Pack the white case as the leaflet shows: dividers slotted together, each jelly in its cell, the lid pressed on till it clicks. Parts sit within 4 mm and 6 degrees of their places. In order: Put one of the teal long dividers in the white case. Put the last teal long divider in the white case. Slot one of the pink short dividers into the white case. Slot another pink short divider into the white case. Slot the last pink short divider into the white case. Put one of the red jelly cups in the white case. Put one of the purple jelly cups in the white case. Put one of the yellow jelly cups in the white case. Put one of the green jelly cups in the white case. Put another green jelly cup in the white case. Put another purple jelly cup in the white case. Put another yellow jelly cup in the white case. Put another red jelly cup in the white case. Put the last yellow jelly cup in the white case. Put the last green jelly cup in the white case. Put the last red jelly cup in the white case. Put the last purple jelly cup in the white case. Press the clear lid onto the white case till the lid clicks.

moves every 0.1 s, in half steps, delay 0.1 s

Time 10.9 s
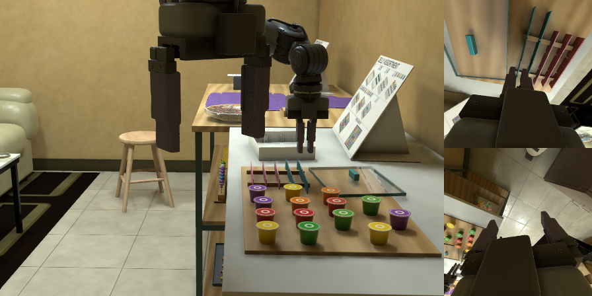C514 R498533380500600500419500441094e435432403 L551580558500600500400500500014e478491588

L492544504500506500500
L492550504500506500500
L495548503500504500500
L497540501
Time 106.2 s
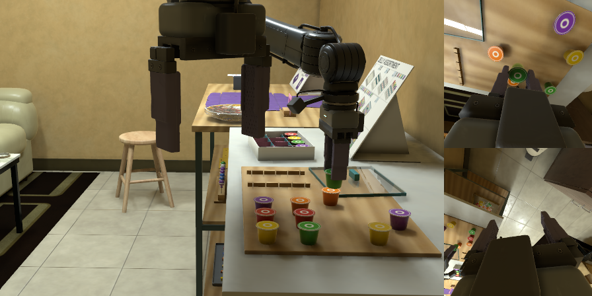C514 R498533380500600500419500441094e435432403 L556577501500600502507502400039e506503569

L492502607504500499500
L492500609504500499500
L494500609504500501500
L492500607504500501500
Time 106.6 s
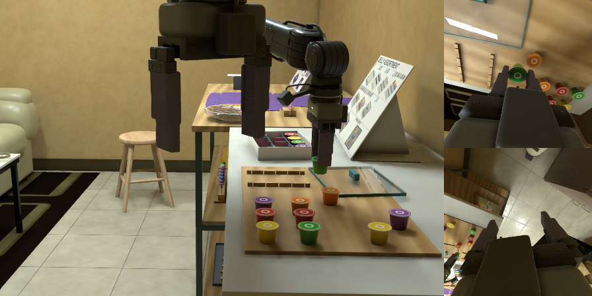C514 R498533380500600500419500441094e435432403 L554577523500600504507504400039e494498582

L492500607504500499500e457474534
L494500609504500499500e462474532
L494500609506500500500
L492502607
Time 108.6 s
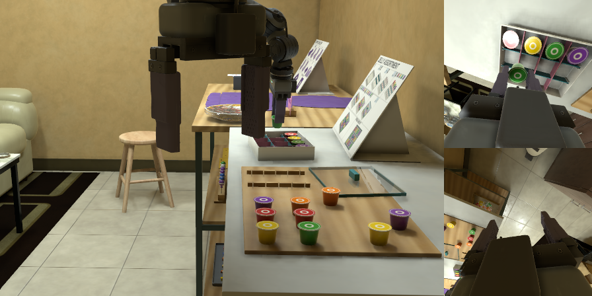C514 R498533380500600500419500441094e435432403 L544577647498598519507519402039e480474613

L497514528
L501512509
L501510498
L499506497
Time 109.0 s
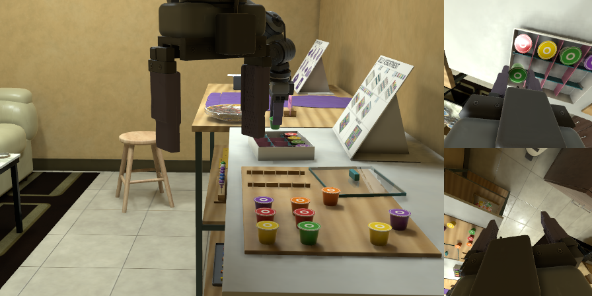C514 R498533380500600500419500441094e435432403 L544580652499598520507520402039e483473615

hold
hold
hold
hold
L498516499
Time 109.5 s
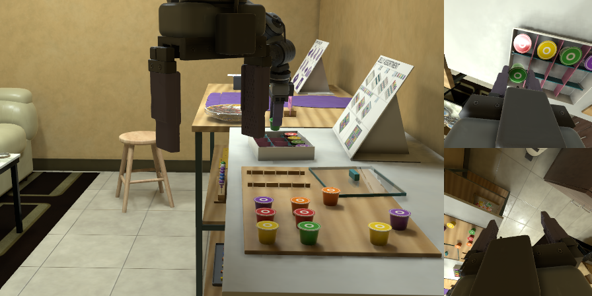C514 R497533380500600500419500441094e435432403 L544581652499598520507520402039e483474615

L500532500
L501538498
L502534501
L500526500
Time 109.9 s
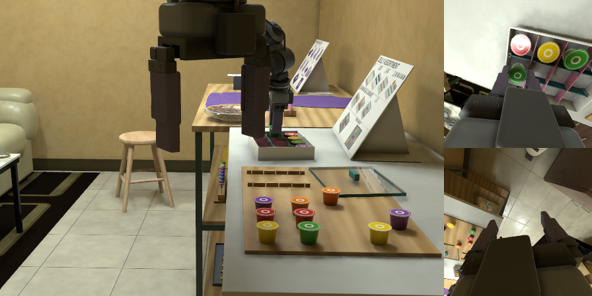C514 R498533380500600500419500441094e435432403 L544588652499598520507520402039e485476614

L500518500
L500510500
hold
hold
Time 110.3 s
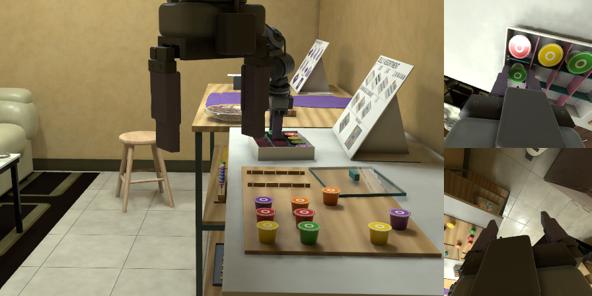C514 R498533380500600500419500441094e435432403 L544591652499598520507520402039e487477614

hold
L501502498500500500507
hold
hold
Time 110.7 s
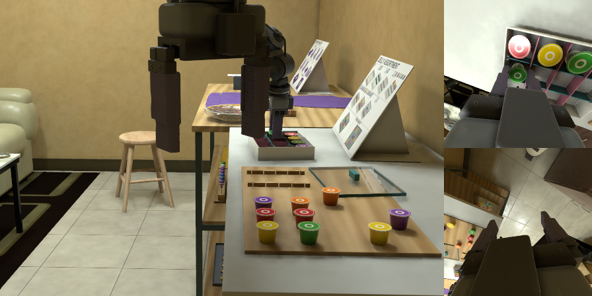C514 R497533380500600500419500441094e435432403 L544591652498598520507520402039e488477614

hold
L499504497
hold
hold
L499474497
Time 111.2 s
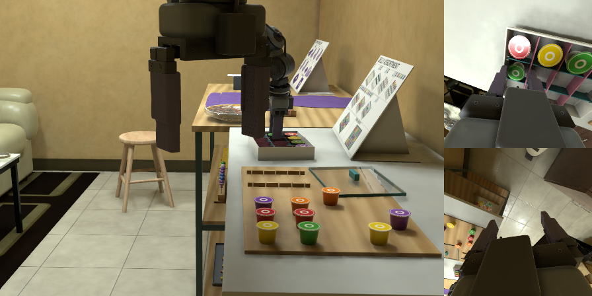C514 R498533380500600500419500441094e435432403 L544591652498598520507520402046e488477614

L499448491500500500503
L494448460500500500503
L490464423498500499503
L485484398496500499503
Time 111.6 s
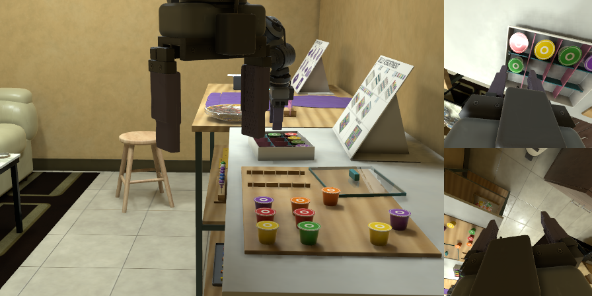C514 R498533380500600500419500441094e435432403 L543582648499598520507520402046e481474613

L484496394496498501500
L486500390496498501500
L486502388
L484502389496500499500
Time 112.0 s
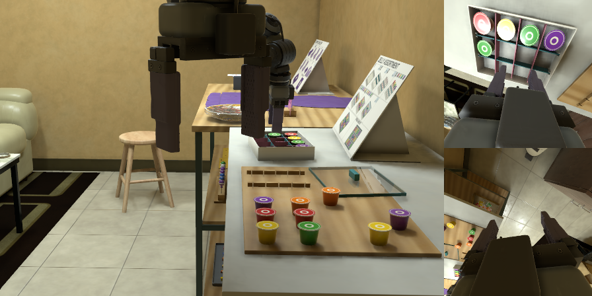C514 R498533380500600500419500441094e435432403 L540580625499599517507517402049e472476606

L485500392
L485500392496500501500
L486502390496500501500e493496496
L485502392496500501500e499494508
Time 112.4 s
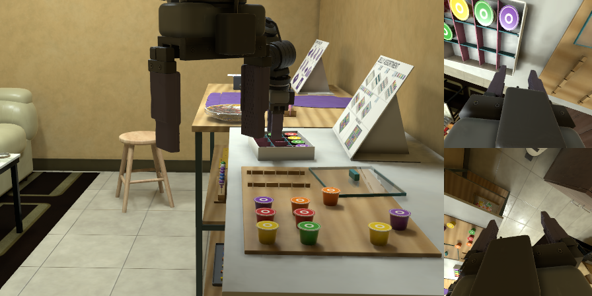C514 R497533380500600500419500441094e435432403 L537580600499599515508515401049e465478597

L484500396
L486500390496500499500
L486500388496502499500
L487500393496502499500
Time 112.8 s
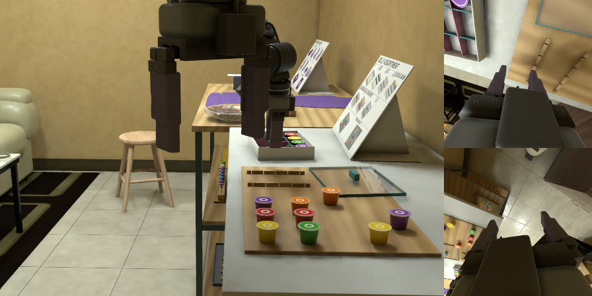C514 R497533380500600500419500441094e435432403 L534580575499599512508512401049e466477598

L487500393496500501500
L486500390496500501500
L486500390496500499500
L484500394496500499500
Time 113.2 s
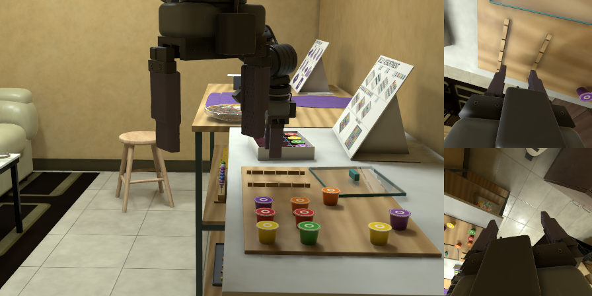C514 R497533380500600500419500441094e435432403 L531580551499600509507509401049e475482601

L484500394496500501500
L484500389496500501500
L486500390
L487500393496500501500
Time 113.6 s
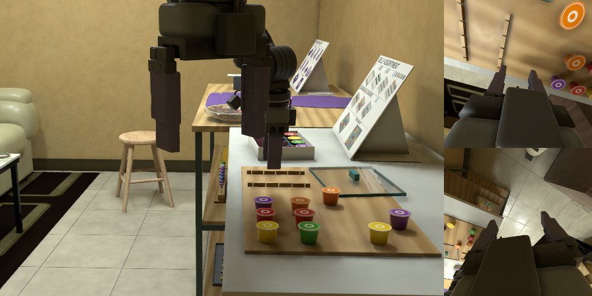C514 R497533380500600500419500441094e435432403 L528580527500600507507507400049e490490597

L485500392
L483500391496500501500
L486498390
L485498392496500501500
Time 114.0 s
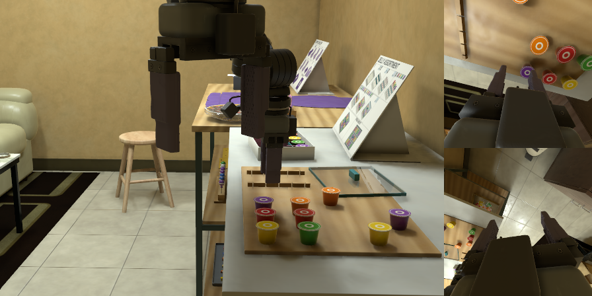C514 R497533380500600500419500441094e435432403 L525580502500600504507504400049e501499582

L486500390
L485500392496500501500
L486500396494500500500
L488510420
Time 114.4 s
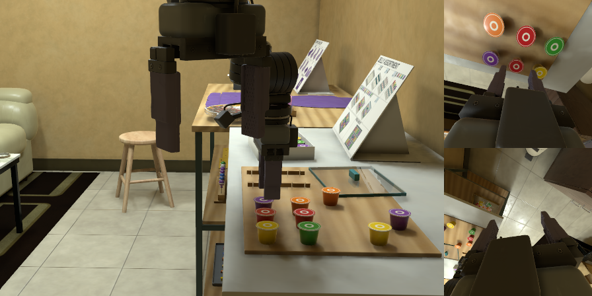C514 R498533380500600500419500441094e435432403 L522580478500600502508502400049e506504562

L492520447
L495520475
L498512493
L501506503
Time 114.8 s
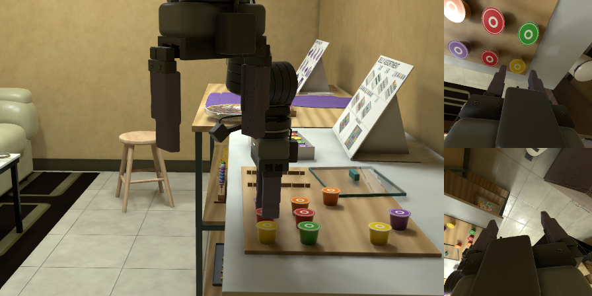C514 R498533380500600500419500441094e435432403 L520583464500600500508500400049e506503550

hold
hold
hold
L501518503
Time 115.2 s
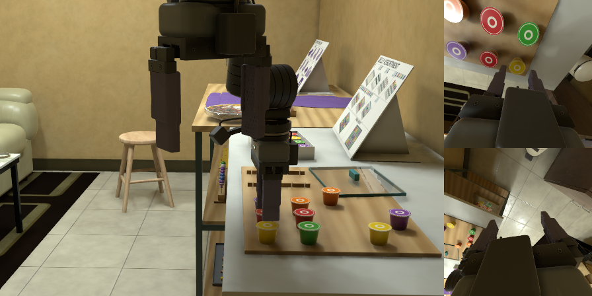C514 R498533380500600500419500441094e435432403 L520584465500600500508500400049e506503549

L503532503e504500495
L501532503e504500493
L502526501
L498514499
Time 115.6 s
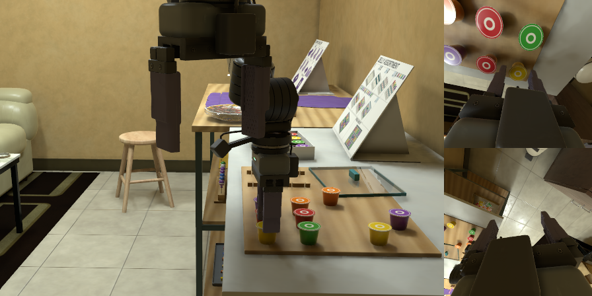C514 R498533380500600500419500441094e435432403 L521590465500600500508500400049e506503548

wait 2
L502500501500500500489
hold
L500500500
hold
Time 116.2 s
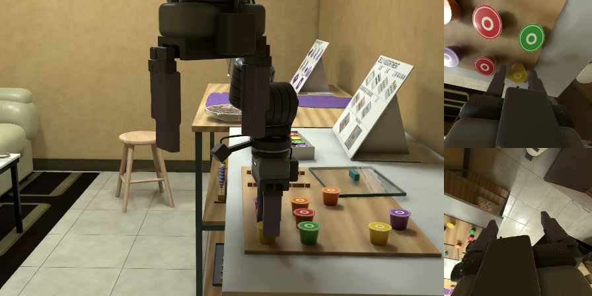C514 R498533380500600500419500441094e435432403 L521591465500600500508500400049e506503548

hold
L500500500500500500497
hold
hold
L500500500500500500496
L500500500500500500509
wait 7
L503500499
hold
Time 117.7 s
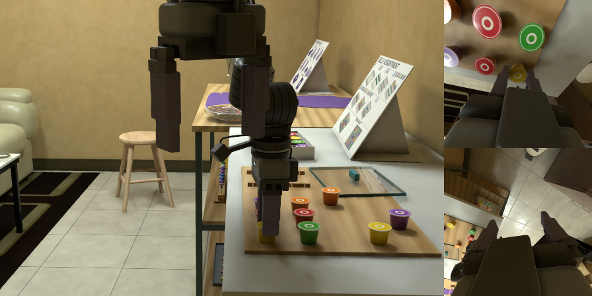C514 R497533380500600500419500441094e435432403 L521591465500600500508500400039e506503548

hold
hold
L500472500
L501444504
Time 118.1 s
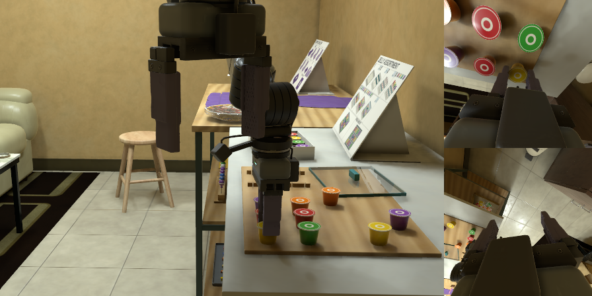C514 R498533380500600500419500441094e435432403 L521591465500600500508500400039e506503548

L505436525
L508442551500500500500
L514464578498500499500
L518490599496500499500
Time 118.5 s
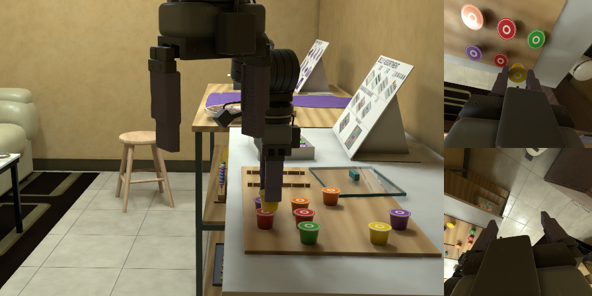C514 R498533380500600500419500441094e435432403 L522577472500600498508498400039e507504557

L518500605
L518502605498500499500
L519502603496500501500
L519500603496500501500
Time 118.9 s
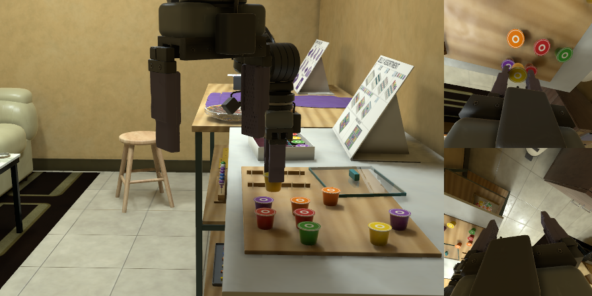C514 R498533380500600500419500441094e435432403 L526577496500600496508496400039e500500579

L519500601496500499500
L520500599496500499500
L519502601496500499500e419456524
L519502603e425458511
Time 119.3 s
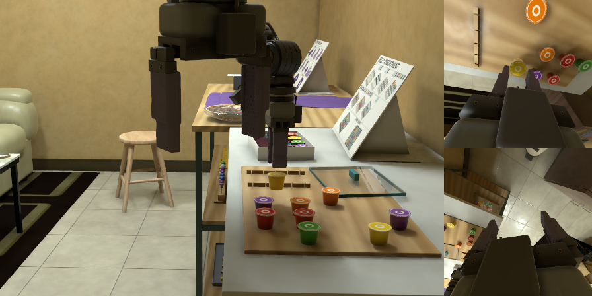C514 R498533380500600500419500441094e435432403 L530577519500600492508492401038e482491590

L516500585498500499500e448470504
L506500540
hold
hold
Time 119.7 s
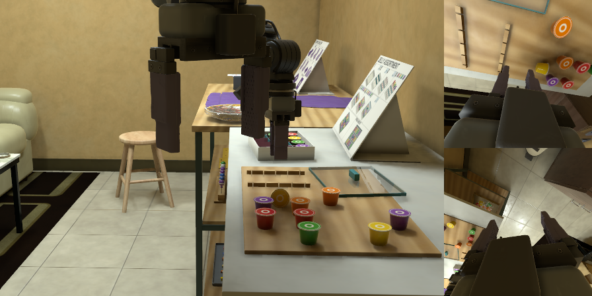C514 R498533380500600500419500441094e435432403 L533577533501600491507491401038e471485592

hold
L497506476502500501510
L495514450506500500500
L494520429508500501500
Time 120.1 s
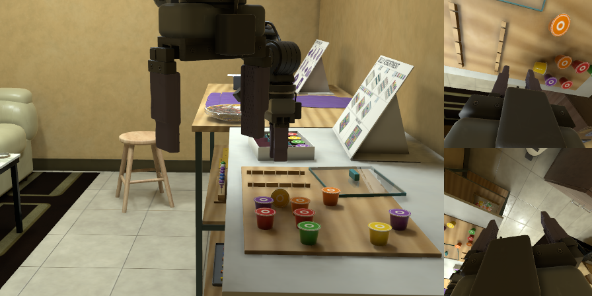C514 R497533380500600500419500441094e435432403 L532578529500600492507492401038e473486592

L490522421510500501500
L490518429508500501500
L493514449506500500500
L496512473
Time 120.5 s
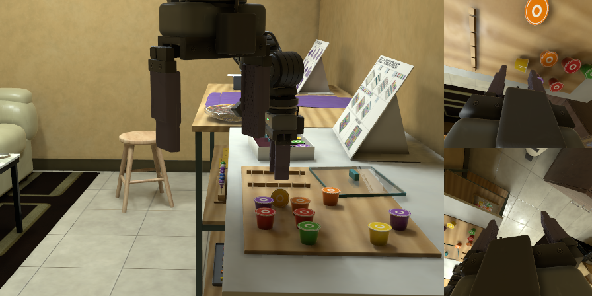C514 R498533380500600500419500441094e435432403 L531582514500600498507498400048e490494589

L499510491
hold
L500502500500500500500
hold
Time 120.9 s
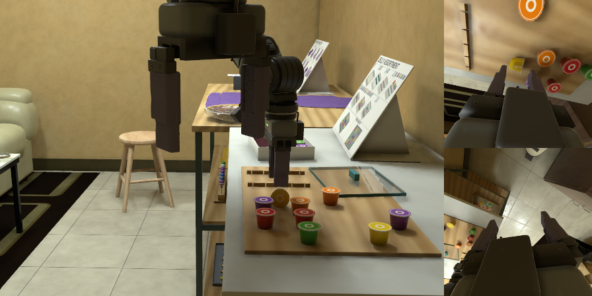C514 R497533380500600500419500441094e435432403 L530584511500600500507500400048e493496587

hold
L501484498500504500508
L501470496500510500500
L503478497500520500500
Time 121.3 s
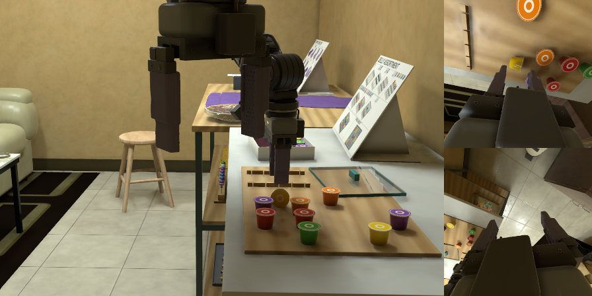C514 R497533380500600500419500441094e435432403 L530582511500600500505500400048e493496587

L503492499500530500500
L501498498500536500500
L501498498500536500500
L501498498500536500500
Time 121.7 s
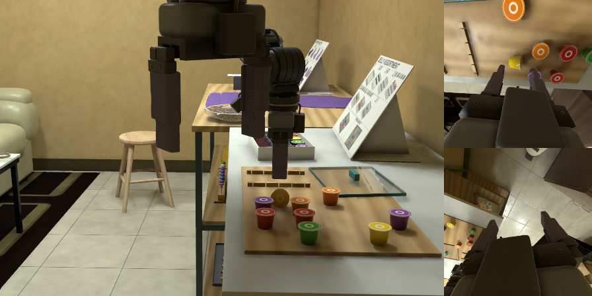C514 R498533380500600500419500441094e435432403 L531580510500600500482500402056e496496589

L501498498500536500500
L501498498500536500500
L501498498500534500500
L503498499500534500500
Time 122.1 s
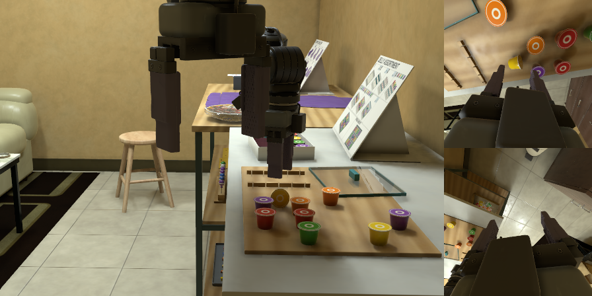C514 R498533380500600500419500441094e435432403 L531579510500600500455500411056e499496590

L503500499499536502500
L501500498499536502500
L498500499500534500500
L502498501500534500500
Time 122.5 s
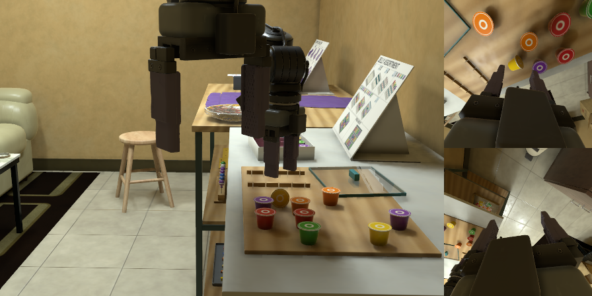C514 R497533380500600500419500441094e435432403 L531579509500600500432500426056e501496590

L503498499500536500500
L501500496500536500500
L501500498500534500500
L501500498500534500500
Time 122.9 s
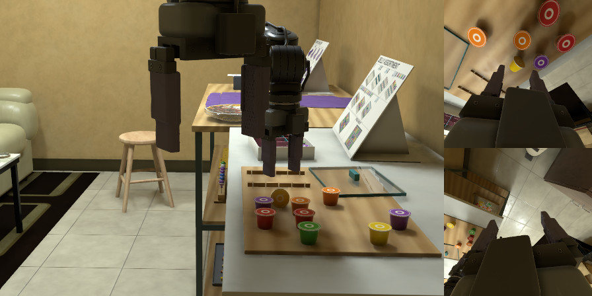C514 R498533380500600500419500441094e435432403 L532579509500600500415500448056e504496590

L501500498502534501500
L501500498502528501500
L501502498500520500500
L500506500500512500500
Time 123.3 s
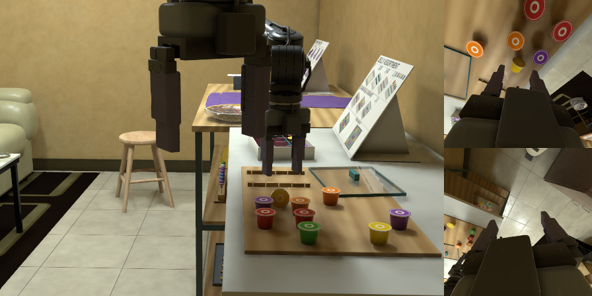C514 R498533380500600500419500441094e435432403 L532579509500600500405500469056e507497590

L500508500
L501508498
hold
L499502502
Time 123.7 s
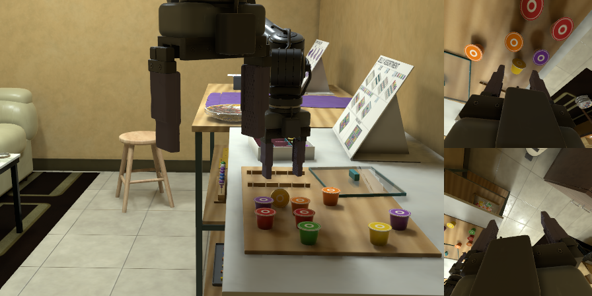C514 R497533380500600500419500441094e435432403 L532581509500600500404500472056e509497589

L499502502
hold
hold
L496498494500490500492
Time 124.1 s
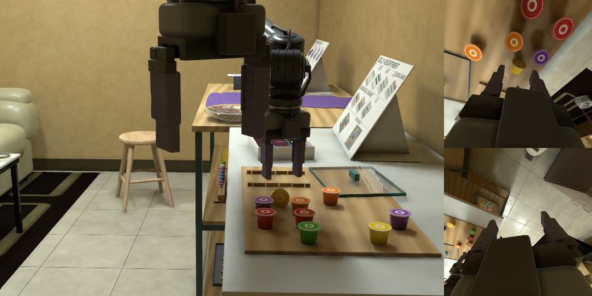C514 R498533380500600500419500441094e435432403 L532581509500600500404500472056e509497589

L489498490500480500500
L484498484500472500500
L483498482500466500500
L482500479500462500500
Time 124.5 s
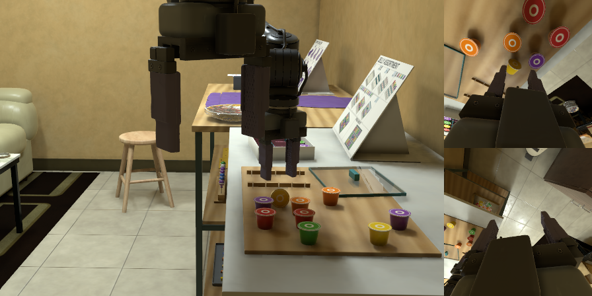C514 R497533380500600500419500441094e435432403 L529580506500600500410500456048e508497588

L481500481500464500500
L485498482498464499500
L486498485498464499500
L487500487500464500500
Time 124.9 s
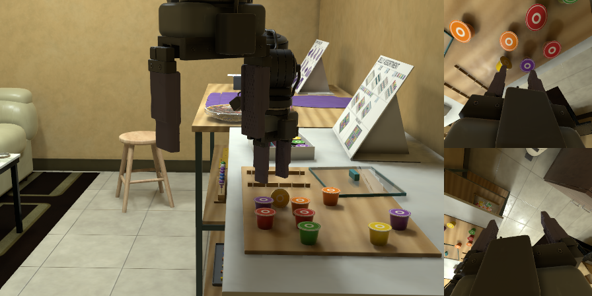C514 R498533380500600500419500441094e435432403 L525580502500600500426500432048e506498586

L489502488500466500500
L488510486500476500500
L486518485500488500500
L489518490
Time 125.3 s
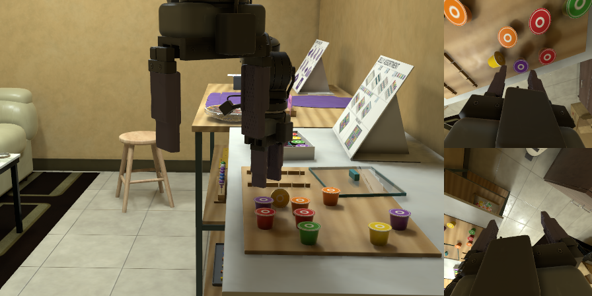C514 R498533380500600500419500441094e435432403 L523582499500600500443500418048e505499584

L497512497
hold
L500502500
hold
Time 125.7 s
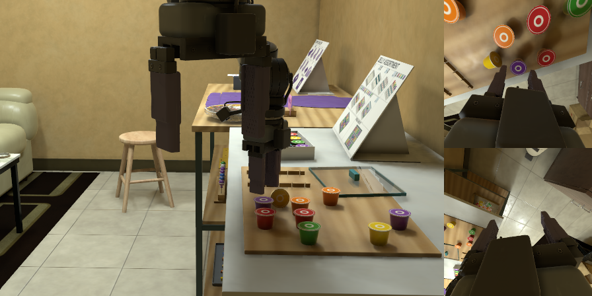C514 R498533380500600500419500441094e435432403 L522584498500600500443500418048e506499582

hold
L500516500
L500532500e513504492
L498532499e514504490
L502524501e505502491
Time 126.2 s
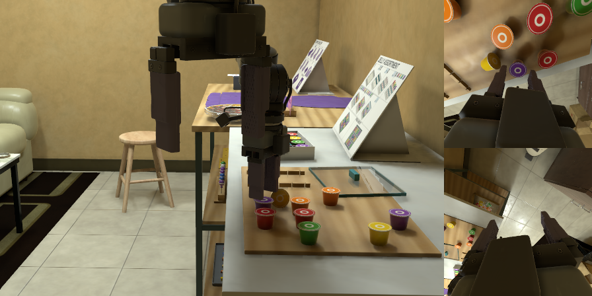C514 R497533380500600500419500441094e435432403 L521588498500600500443500418048e508500581

L500514500e499500496
Le501500498
L500500500
L500500500500500500490
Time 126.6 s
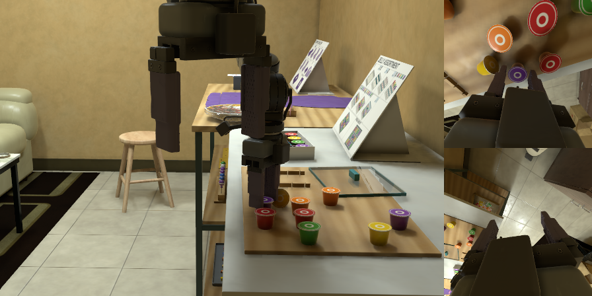C514 R498533380500600500419500441094e435432403 L522591498500600500443500418048e508500580

hold
hold
hold
hold
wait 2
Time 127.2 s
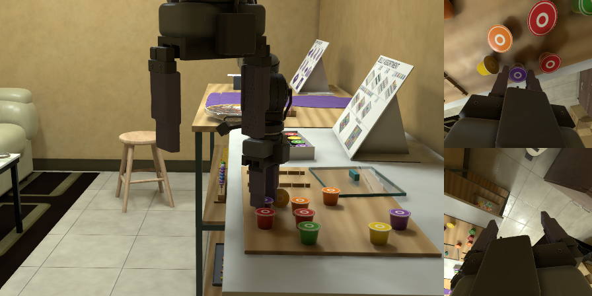C514 R498533380500600500419500441094e435432403 L522591498500600500443500418039e508500580

hold
L500472500
L501442504
L505434525500496500500
L507442549500494500500
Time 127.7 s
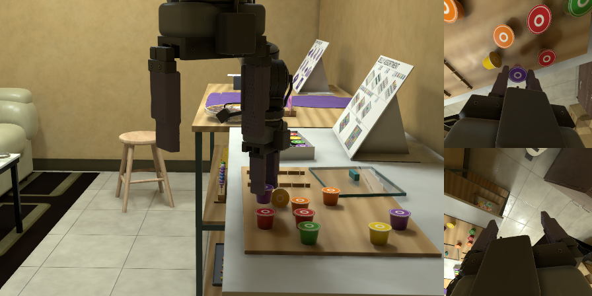C514 R498533380500600500419500441094e435432403 L522583499500600500443500418039e507499583

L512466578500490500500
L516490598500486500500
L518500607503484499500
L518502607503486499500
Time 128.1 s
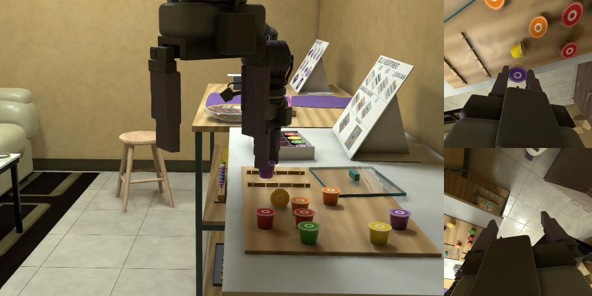C514 R498533380500600500419500441094e435432403 L525577517500600500451500413039e499493597

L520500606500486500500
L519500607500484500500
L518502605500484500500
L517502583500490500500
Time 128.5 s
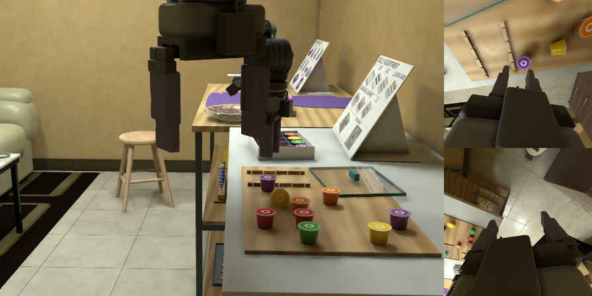C514 R497533380500600500419500441094e435432403 L529577541500600500462500408038e484482606

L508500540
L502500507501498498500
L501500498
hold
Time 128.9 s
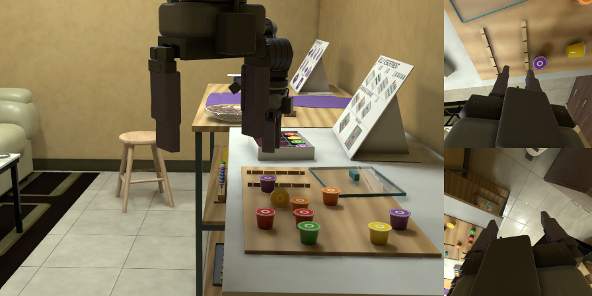C514 R498533380500600500419500441094e435432403 L530577549500600500465500406038e476478606

hold
L497504489500490500510
L495510477500480500500
L492514466500474500500
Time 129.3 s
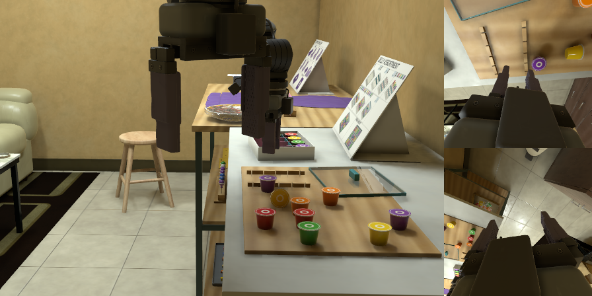C514 R498533380500600500419500441094e435432403 L530578548500600500470500405038e476478606

L492514460500468500500
L493516458500464500500
L492516460500466500500
L494514467500472500500
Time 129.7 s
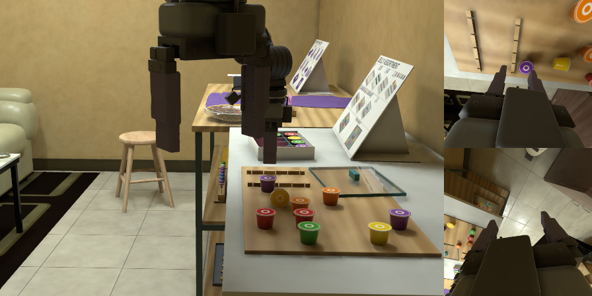C514 R497533380500600500419500441094e435432403 L528581539500600500495500400048e477483601

L495510475500480500500
L496510488500490500500
L499510496500496500500
hold
